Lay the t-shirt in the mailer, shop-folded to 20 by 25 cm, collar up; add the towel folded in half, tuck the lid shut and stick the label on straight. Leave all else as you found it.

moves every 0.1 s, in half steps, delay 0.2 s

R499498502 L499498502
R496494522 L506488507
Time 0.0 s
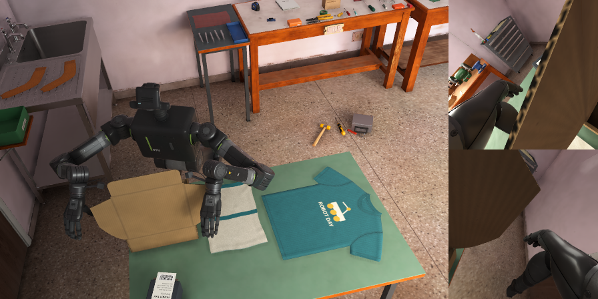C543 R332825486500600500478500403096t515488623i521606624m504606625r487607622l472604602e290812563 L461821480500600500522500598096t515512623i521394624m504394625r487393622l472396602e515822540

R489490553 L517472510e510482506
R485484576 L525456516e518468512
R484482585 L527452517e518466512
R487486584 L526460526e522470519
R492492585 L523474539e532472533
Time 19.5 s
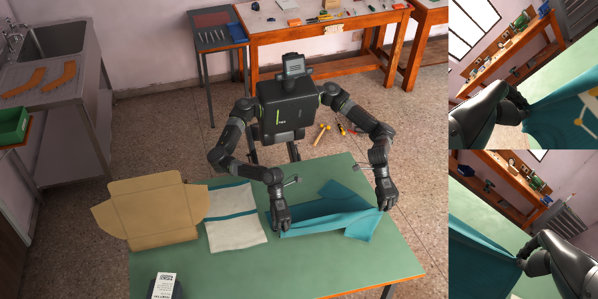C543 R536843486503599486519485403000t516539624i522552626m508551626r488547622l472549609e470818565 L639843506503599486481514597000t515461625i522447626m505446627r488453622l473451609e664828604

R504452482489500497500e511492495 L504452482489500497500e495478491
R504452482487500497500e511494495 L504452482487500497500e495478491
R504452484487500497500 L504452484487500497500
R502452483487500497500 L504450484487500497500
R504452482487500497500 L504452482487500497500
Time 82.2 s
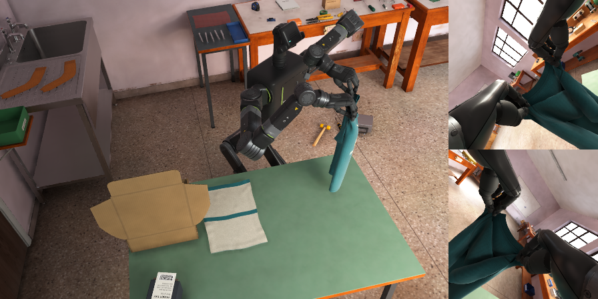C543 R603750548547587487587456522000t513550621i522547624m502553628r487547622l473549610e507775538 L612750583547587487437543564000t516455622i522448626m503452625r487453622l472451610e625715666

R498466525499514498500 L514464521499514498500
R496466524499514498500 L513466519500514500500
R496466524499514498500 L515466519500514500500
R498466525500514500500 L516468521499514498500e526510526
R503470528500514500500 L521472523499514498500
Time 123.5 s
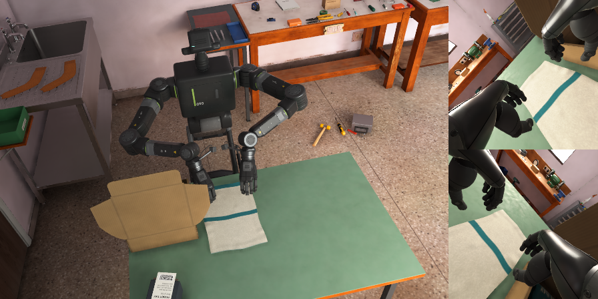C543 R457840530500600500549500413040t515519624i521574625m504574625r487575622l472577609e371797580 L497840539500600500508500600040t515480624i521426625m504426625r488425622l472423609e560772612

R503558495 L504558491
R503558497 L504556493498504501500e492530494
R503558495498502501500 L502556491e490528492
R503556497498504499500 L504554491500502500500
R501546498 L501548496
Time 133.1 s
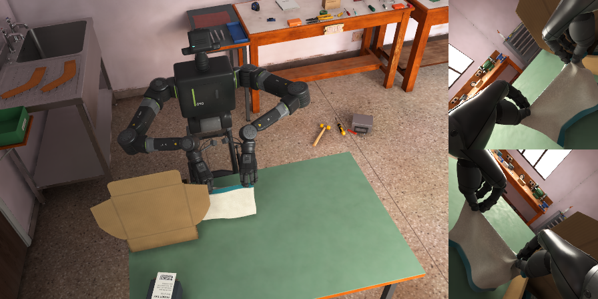C543 R458827529504598480546481413001t517536625i521552626m504553625r487547622l472549609e369797581 L498827536503598481512519598000t517459625i523445626m508445627r488453622l473451610e564771615

R498442507492500500500e497474497 L500444506493500498500
R497444505491500498500e497470497 L499442504493500498500
R497442505491500498500 L499442504491500498500
R497444505493500498500 L498442507491500498500
R498442507493500498500 L500442506491500498500
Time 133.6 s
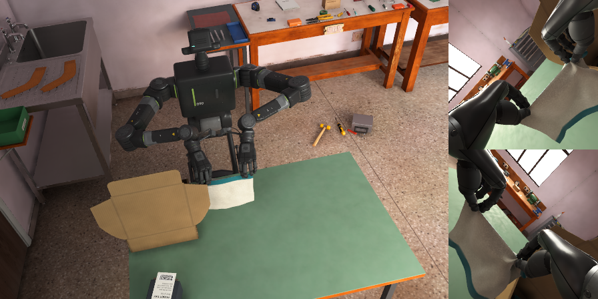C543 R458813530505596473545474415001t517537625i521552626m504553626r487547622l472549609e368791580 L498813537505596474512525596000t517459625i523445626m508445627r488453622l473451610e565764617

R498444507492500500500 L500442506493500498500
R497444505492500500500 L500444506493500498500e501472510
R497442505492500500500 L498442507491500498500e499470511
R497442505491500498500 L500442506491500498500
R498446507491500498500 L500446506493500498500
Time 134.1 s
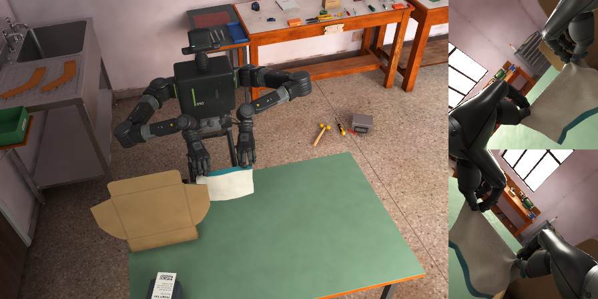C543 R458798531506594466545467417001t517537625i521553626m504553626r487547622l472549609e368784579 L498798538506594466512533594000t517459625i523445626m508445627r488453622l473451610e565757620

R499464504 L499462504496500499500
hold
hold
hold
hold
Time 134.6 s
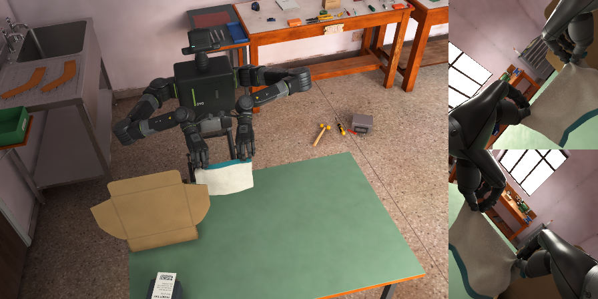C543 R457791531507593463545464418001t517537624i521553626m504553626r487547622l472549609e368781579 L498791538507593463513536593000t517459625i523445626m508445627r488453622l473451610e565755621

hold
B500495500
B500487500
B500476500
B501466500
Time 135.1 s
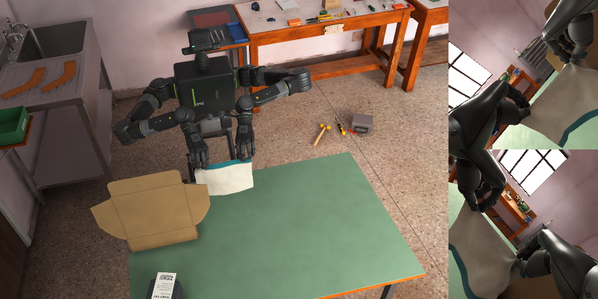C543 R457791531506593463545464418001t517537624i521553626m504553626r487547622l472549609e366781579 L497791538506593463512536593000t517459625i523445626m508445627r488453622l473451610e563755621

B501456500
B501450501
R496498501 B500444501
B501439500
B501436500
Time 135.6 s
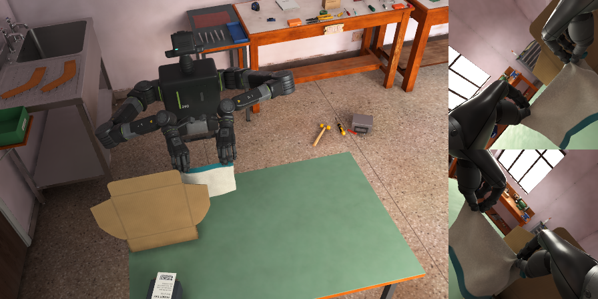C543 R435791527507593463545464418001t517537624i521553626m504553626r487547622l472549609e349781575 L476791534507593463513536593000t517459625i523445626m508445627r488453622l473451610e546755617

B501434500
B500436501
B501439500
B501442500
B501448500
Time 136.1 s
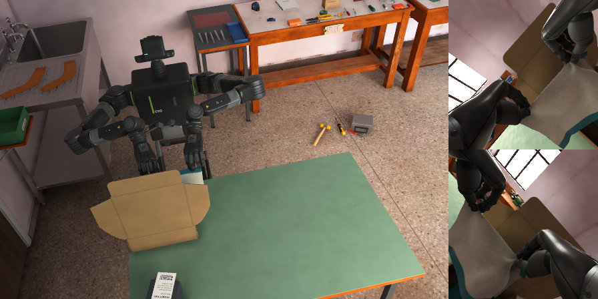C543 R402791520507593463545464418001t517537624i521553626m504553626r487547622l472549609e317781569 L442791528507593464512535593000t517459625i523445626m508445627r488453622l473451610e514755612

B500455501
B500464501
B500473500
B501483500
L507498502
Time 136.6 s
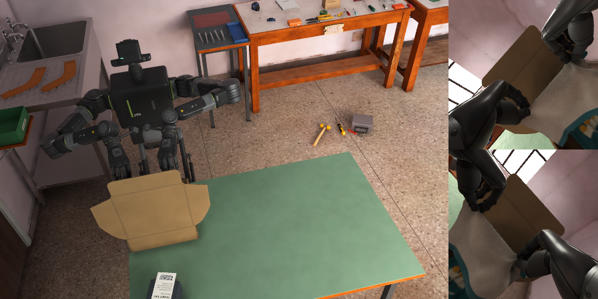C543 R379791516507593463545464418001t517537624i521553626m504553626r487547622l472549609e292781564 L419791524507593464512535593000t517459625i523445626m508445627r488453622l473451610e488755607

hold
hold
hold
hold
hold
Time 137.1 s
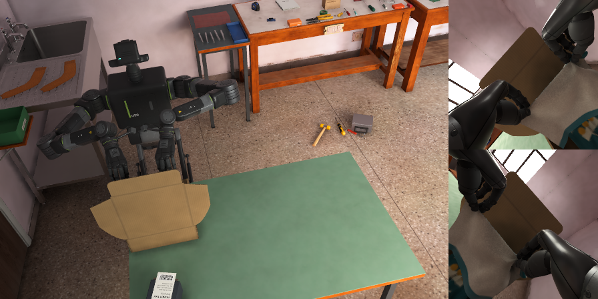C543 R378791516507593463545464418001t517537624i521553626m504553626r487547622l472549609e288781563 L418791523507593464512536593000t517459625i523445626m508445627r488453622l473451610e484755606

hold
hold
hold
L501498502
hold
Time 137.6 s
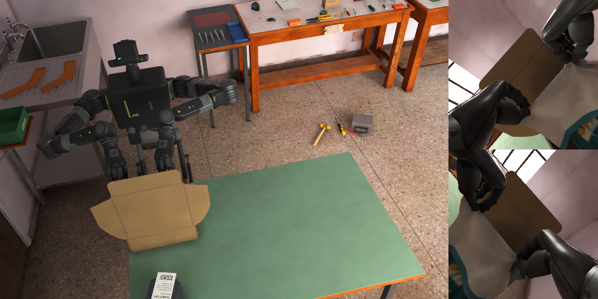C543 R377791515507593463545464418001t517537624i521553626m504553626r487547622l472549609e287781563 L417791523507593463512536593000t517459625i523445626m508445627r488453622l473451610e484755606

R499498502
hold
hold
hold
hold
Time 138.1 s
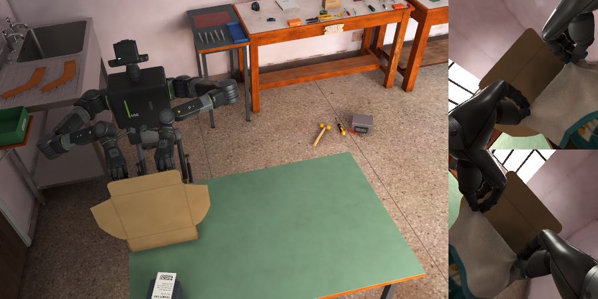C543 R377791515507593463545464418001t517537624i521553626m504553626r487547622l472549609e287781563 L417791523507593463512536593000t517459625i523445626m508445627r488453622l473451610e484755606

hold
hold
hold
hold
hold
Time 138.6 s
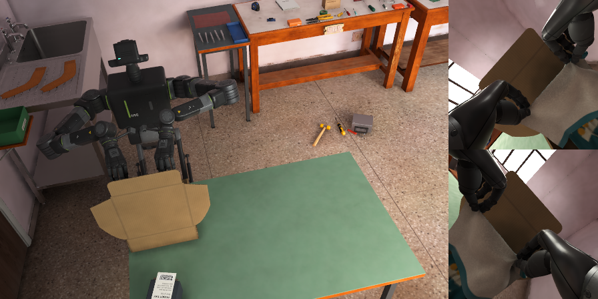C543 R377791516507593463545464418001t517537624i521553626m504553626r487547622l472549609e288781563 L417791523507593463512536593000t517459625i523445626m508445627r488453622l473451610e484755606

hold
hold
hold
hold
hold
hold
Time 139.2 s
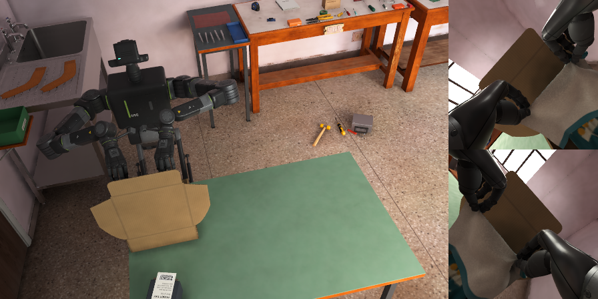C543 R377791516507593463545464418001t517537624i521553626m504553626r487547622l472549609e288781563 L417791523507593463512536593000t517459625i523445626m508445627r488453622l473451610e484755606

hold
R504506491494500500500 L506506492494500500500
R511516478489500499500 L511516480489500497500
R515524469487498497500 L515524471487500497500
R514522467487498497500 L515524469487498497500
R513522470484498496500 L513522472485498498500
R513520472484500496500i497472486 L514520474484500496500
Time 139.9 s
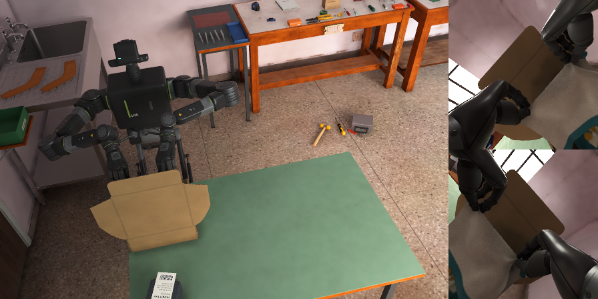C543 R379794512508590458545459420001t517537624i521553626m504554626r487547622l472549609e288784563 L419794519508591458513541590000t517459625i523445626m508445627r488453622l473451610e484758605

R513522472485500498500 L514520474484500496500
R515520469485498498500 L516520473485498498500
R515522469485498498500 L513522472485498498500e499522490
R511522472487498497500t504541477 L514524474487500497500
R507524481491500496500e504516501 L507524481491500496500
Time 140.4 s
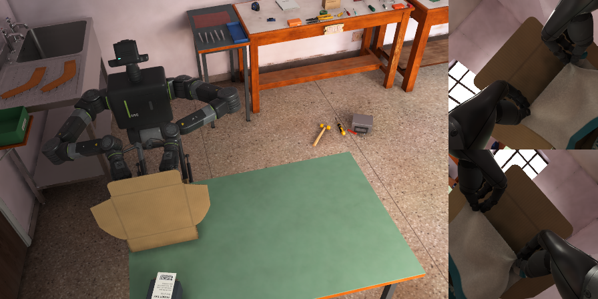C543 R383800502511584447545448427001t517538624i521554627m504554626r487547622l472549609e291791563 L423800510511584447512552584000t517458625i523445626m508445627r488453622l473451610e485766603

R502524491493500498500e501512504 L504524493
R499526498 L499526498496500499500
R498528501 L500526500
R499526498498500499500 L499528498
R499526498 L501526498498500501500
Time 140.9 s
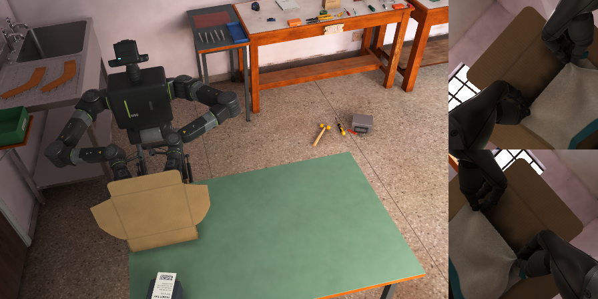C543 R384806498512580442544443431001t517538624i521554627m504554626r487547622l472549609e291794563 L424806506512580442513557581000t517458625i523445626m508445627r488453622l473451610e485769602

R499526498 L499526498498500499500
R499526498498500501500 L500526500
R499526498 L500524500498500499500
R500526500498500499500 L500526500
R497522505 L499522504
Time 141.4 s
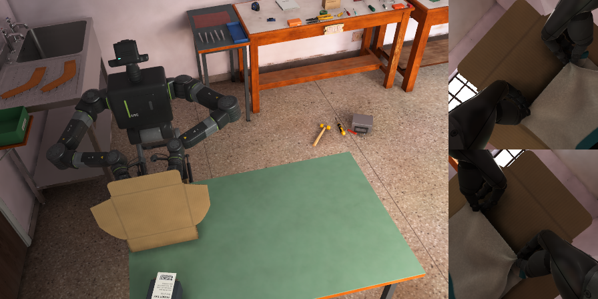C543 R385814497512579441544442432001t517538624i521554627m504554626r487547622l472549609e291800564 L424814505512579440514558580000t517458625i523445626m508445627r488453622l473451610e484776601

R497516511500500500500 L497518511502500501500
R496514516502500501500 L496514516
R496514518 L496514518502500501500
R494516516504500501500 L496516518502500499500
R494518518504500501500 L496518518504500499500e500500500
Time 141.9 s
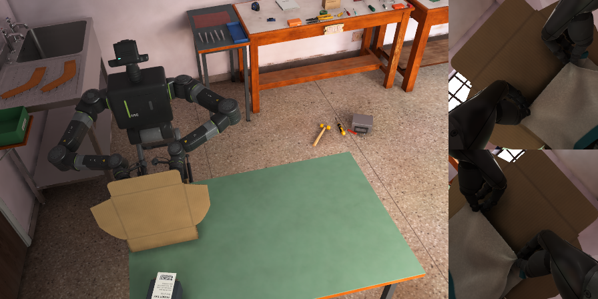C543 R384819498512579441544442432001t517538624i521554627m504554626r487547622l472549609e291803565 L424819506512580441513558580000t517458625i523445626m508445627r488453622l473451610e485779601

R494520522507500502500 L496520522506500500500
R495524526509500502500e494502502 L495522526509500502500
R493524529509502502500e492500502 L494524531509500502500
R494524531509500502500 L494526531511500501500
R491524529509500504500 L493524529511500501500
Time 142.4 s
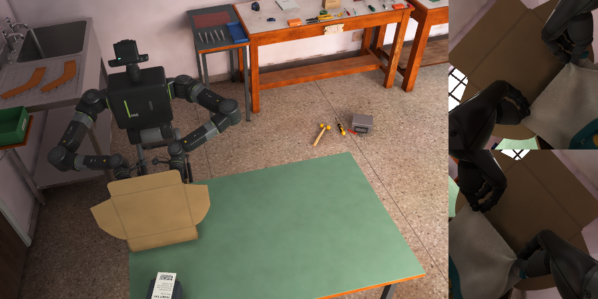C543 R383824503512582445545446429001t517538624i521554627m504554626r487547622l472549609e289804566 L423824511511582444513554583000t517458625i523445626m508445627r488453622l473451610e485780602

R491526529511500503500 L493526529511500501500
R491526529511500501500 L494524531509500502500
R494526531509500502500 L494526531509500504500
R494524531509500502500 L494526531511500503500
R493524529509500504500 L495524528511500501500e500498500
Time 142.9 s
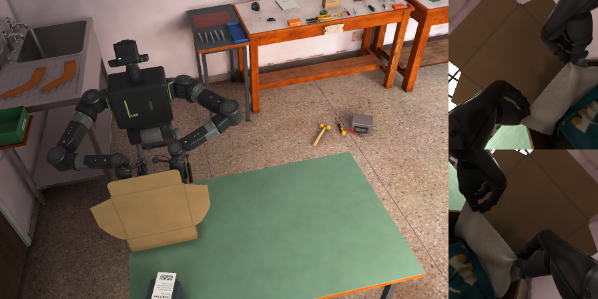C543 R382831510510587452545453424001t517538624i521554627m504554626r487547622l472549609e287806568 L421831519510587451512547587000t517459625i523445626m508445627r488453622l473451610e486782603

R491526529511500503500 L493524529511500501500
R491526529511500503500 L493524529509500502500
R493524529511500501500 L494526531509500502500
R493524529509500502500 L494524531509500502500
R493526529509500502500 L494526531511500501500
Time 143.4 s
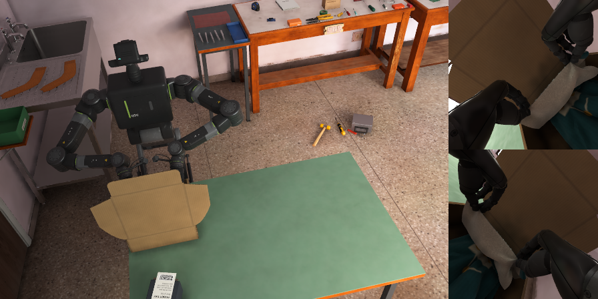C543 R380839519508591460546461420001t517538624i521554627m504553626r487547622l472549609e285809570 L420839527508591460511539591000t517459625i523445626m508445627r488453622l473451610e487783604

R492526531509500504500 L493526529511498501500
R493522529511500503500e497500503 L493524529511500501500
R493520527511500503500e496498501 L493520529511500503500
R493518527513500503500e497502503 L495518528513500503500
R493520529513500503500e497504503 L495520528513500503500
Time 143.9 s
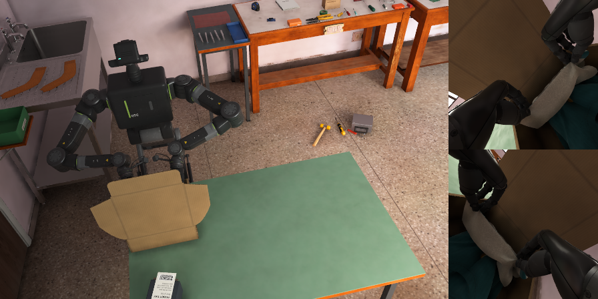C543 R378845525507594467547468418001t517537625i521554627m504553626r487547622l472549609e284811571 L418845533507594467511532594000t517459625i523445626m508445627r488453622l473451610e487785604

R493518529511500503500e497502503 L493518527513500501500
R493520527511500503500 L493520527511500503500
R493520527513500503500 L493520527511500503500
R493520527513500503500 L495520528511500503500
R493518529511500503500 L495518528513500501500e499496498
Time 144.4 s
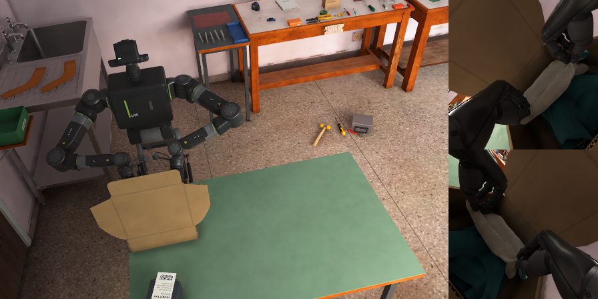C543 R377851532504597477548478415001t517537625i521553627m504553625r487547622l472549609e283811572 L417851540505597477510523597000t517459625i523445626m508445627r488453622l473451610e487786604

R493518527511500503500 L495518528513500501500
R492516525511500501500 L494516524511500501500
R493514520509500502500 L495512520509500502500
R495510520509500502500 L495510520509500502500
R497508519509500502500 L497508519509500502500
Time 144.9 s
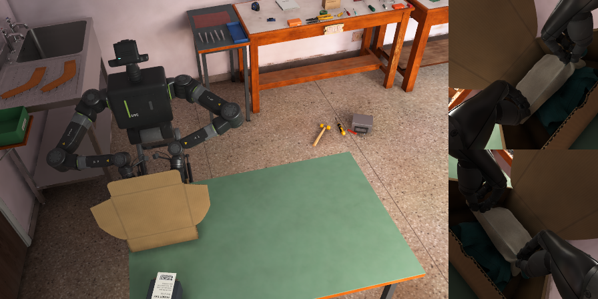C543 R375856539503599488548488413001t517537625i521553627m504552625r487547622l472549609e282813573 L415856547503599487510512599000t517459625i523445626m508445627r488453622l473451610e487787604

R497508519509500502500 L497510519509500502500
R494508518507500502500 L496510518507500502500
R495506512 L497506513504500501500
R497502505502500501500
hold
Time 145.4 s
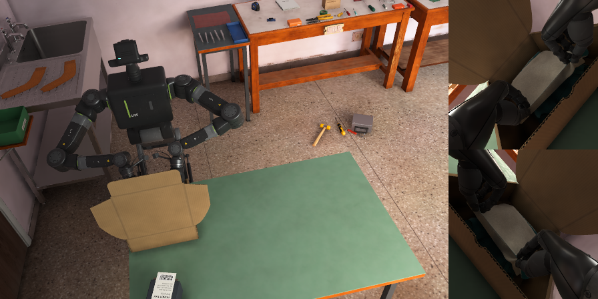C543 R375859543501600494548494412001t517537625i521553627m504552625r487547622l472549609e282814573 L414859551501600494509506599000t517459625i523445626m508445627r488453622l473451610e487788605

hold
hold
hold
R499500504 L499502504
R498506507 L500506506
R498508509 L498508509
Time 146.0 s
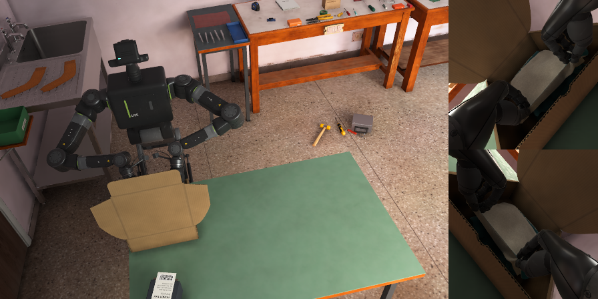C543 R374859544501600495548495412001t517537625i521553627m504552625r487547622l472549609e282814573 L414859552501600494509505599000t517459625i523445626m508445627r488453622l473451610e487788605

R498508509 L498506507
R497504505 L499504504
hold
hold
hold
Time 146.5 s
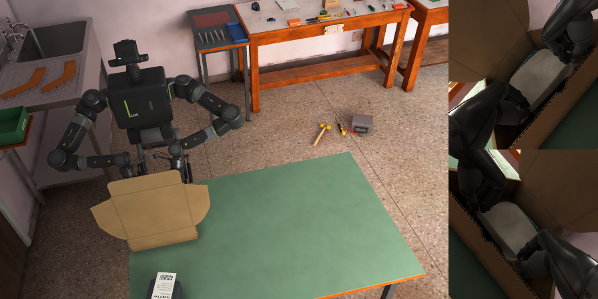C543 R374861545501600495548495412001t517537625i521553627m504552625r487547622l472549609e282815574 L414861553501600494509505599000t517459625i523445626m508445627r488453622l473451610e487789605

Rt504538479i497476488m500492495r500502500l500502500 Lt503463479i497521490m497514493r500498500l499499500
Rt501520491i499490495m500501498r499510501l499508501 Lt501482491i498508496m497505496r499492500l498493500
Rt498497499i499508499m500512500r499515500l500517500 Lt499506498i499493499m497492498r499482500l498485501
R499498502t498489500i499514500m500514501r500515500l501514500 Lt499515500i500488500m498488499r500482500l500484500
Rt498487500i499513499m500513501r501509499l501511499 Lt499517501i500488500m499488500
Ri500509499m500506500r501507500l501507500 Lt499512501r501494500l501494499
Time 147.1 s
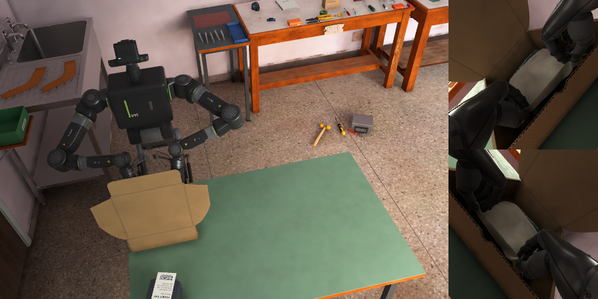C543 R374861545501600495548495412012t516534624i521561626m504562625r487560622l472563610e282815574 L414861553501600495509505599010t516463623i521439625m504438625r487438622l471437610e487789605

Rt500497500i500502499m500501500l500504500 Lt500504500i500498500m500498500r500498500l501496499
Rr500503500 Li500501500m500501500
Ri500498500 Lt500499500
hold
hold
hold
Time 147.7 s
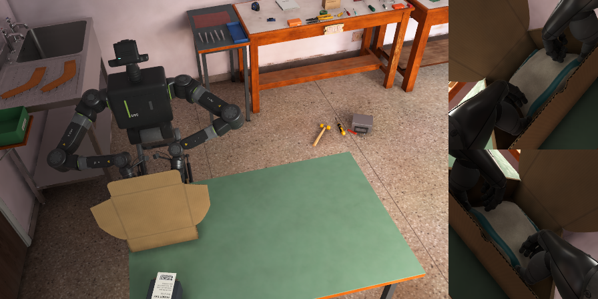C543 R374861545501600495548495412027t515526624i521568625m504568625r488568622l472570609e282815574 L414861553501600495509505599027t515474624i521432626m504433625r487432622l473430609e487789605

R501496502 L499496502
R501494502 L499492502
R500490500 L501490502
R500490500 L500490500
R500490500 L500490500
R498490501 L498488501
R498488501 L500488500
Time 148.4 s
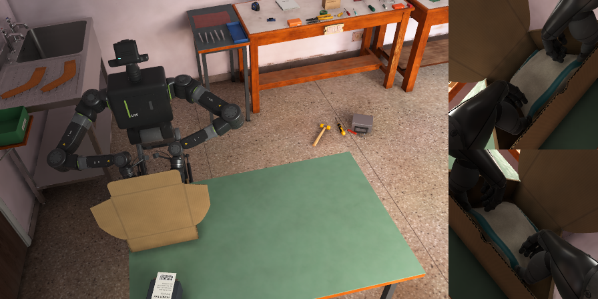C543 R374860545501600495548495412026t515526624i521567625m504568625r488568622l472570609e282814574 L414860553501600495509505599026t515474624i521433626m504433625r487432622l473430609e488789605

R498488501 L500490500
R502482499e502486491 L500482500e499482498
R503466495502500499500 L501466496502500501500
R503454489 L501452489
R501448489502500501500 L503448489504500501500
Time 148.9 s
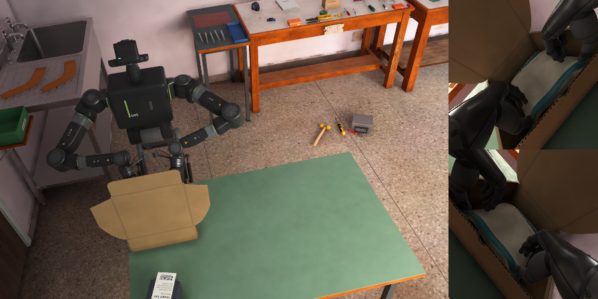C543 R374858545501600495548495412026t515526624i521567625m504568625r488568622l472570609e282813573 L414858553501600495509505599026t515474624i521433626m504433625r487432622l473430609e488787605

R501450489502500501500 L501448489
R503448489 L503450489
R503450487504500501500 L503450487502500499500
R503448487 L503448487504500501500
R501450489504500501500 L501448487e498464501
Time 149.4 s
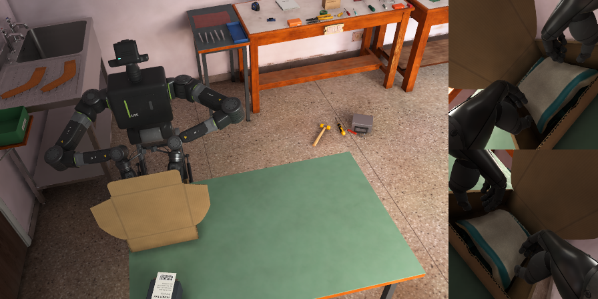C543 R375846542500600497548497412026t515526624i521567625m504568625r488568622l472570609e283807570 L415846550501600497509503600026t515474624i521433626m504433625r487432622l473430609e488779605

R501450489 L501450489502500501500
R502458491 L500460494
L501478498
R500492500
hold
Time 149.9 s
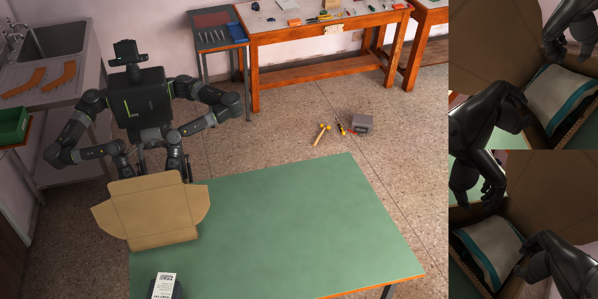C543 R375834538500600500548500412026t515526624i521567625m504568625r488568622l472570609e285801567 L415834547500600499510501600026t515474624i521433626m504433625r487432622l473430609e488772606

hold
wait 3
R499500502
hold
hold
hold
